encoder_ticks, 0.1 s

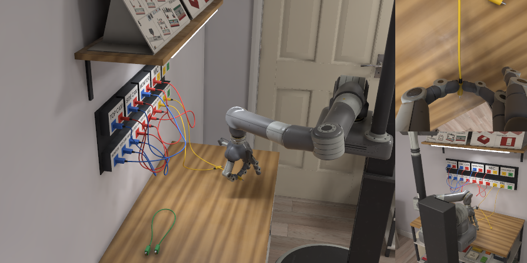R joints -91 96 -80 121 -53 -100 -64, 446 197 844, -1 -7 -100, -44 -90 7, 3, tips 0 -16 156, 30 98 175, 0 11 159, -30 98 175. Torso joints 826. Base. Camera -7 1846 1852, 32 -85 -42, -93 -36 1
1015,3145,1136,3420,1451,906,1324,3,0,-16,156,30,98,175,0,11,159,-30,98,175,826,0,0,2048

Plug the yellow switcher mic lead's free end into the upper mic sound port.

1023,3111,1112,3434,1428,892,1341,0,0,1,146,30,98,176,0,-17,139,-30,97,176,826,0,0,2048
